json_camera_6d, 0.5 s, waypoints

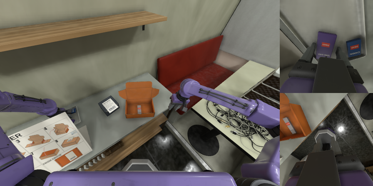R 223 100 632, -14 62 77, 99 9 11, 32. L -541 214 693, 0 65 76, 6 -76 65, 71. Base. Camera 684, 0 -65 -76
{"right": {"position": [0.223, 0.100, 0.632], "rotation": [0.001, -0.776, 0.631, 0.990, 0.088, 0.106], "gripper": 0.032}, "left": {"position": [-0.541, 0.214, 0.693], "rotation": [-0.998, -0.044, 0.035, 0.056, -0.758, 0.650], "gripper": 0.071}, "base": [0.000, 0.000, 0.000]}

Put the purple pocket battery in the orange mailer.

{"right": {"position": [0.224, 0.100, 0.632], "rotation": [0.001, -0.776, 0.631, 0.990, 0.088, 0.106], "gripper": 0.032}, "left": {"position": [-0.540, 0.212, 0.689], "rotation": [-0.998, -0.041, 0.038, 0.056, -0.758, 0.650], "gripper": 0.041}, "base": [0.000, 0.000, 0.000]}
